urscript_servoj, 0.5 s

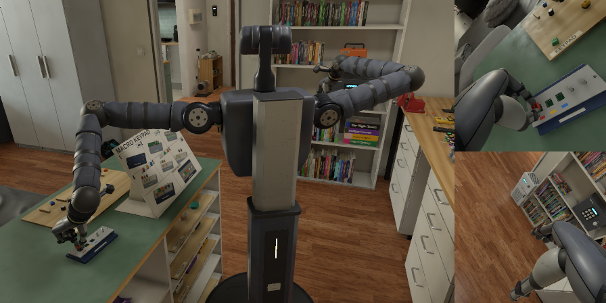R joints 10 107 1 118 92 -60 32, 460 -401 290, 0 0 -100, 100 0 0, 96, tips 15 -12 123, 21 106 124, 4 106 125, -13 107 122, -28 104 102. L joints -23 98 -128 102 116 85 44, -131 626 50, -1 -1 -100, -53 -85 1, 1, tips 16 -34 124, 16 -57 125, 7 -45 62, -11 -43 56, -22 -42 51. Torso joints 666. Base. Camera -983 264 714, 90 -12 -41, -14 -99 -2
servoj([0.1826, 1.8716, 0.0154, 2.0627, 1.6046, -1.0388, 0.5563]) # right
rq_move(0) # right
set_thumb([0.015, -0.012, 0.123]) # right
set_index([0.021, 0.106, 0.124]) # right
set_middle([0.004, 0.106, 0.125]) # right
set_ring([-0.013, 0.107, 0.122]) # right
set_little([-0.028, 0.104, 0.102]) # right
servoj([-0.3964, 1.7189, -2.2281, 1.7721, 2.0191, 1.4751, 0.7635]) # left
rq_move(251) # left
set_thumb([0.016, -0.034, 0.124]) # left
set_index([0.016, -0.057, 0.125]) # left
set_middle([0.007, -0.045, 0.062]) # left
set_ring([-0.011, -0.043, 0.056]) # left
set_little([-0.022, -0.042, 0.051]) # left
set_torso([0.666])
set_base([0.000, 0.000, 0.0000])

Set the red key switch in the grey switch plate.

servoj([0.1826, 1.8723, 0.0160, 2.0639, 1.6044, -1.0389, 0.5577]) # right
servoj([-0.3910, 1.7062, -2.2176, 1.7605, 2.0241, 1.4563, 0.7522]) # left
rq_move(255) # left
set_thumb([0.018, -0.046, 0.120]) # left
set_index([0.018, -0.045, 0.121]) # left
set_ring([-0.011, -0.043, 0.055]) # left
set_little([-0.021, -0.041, 0.052]) # left
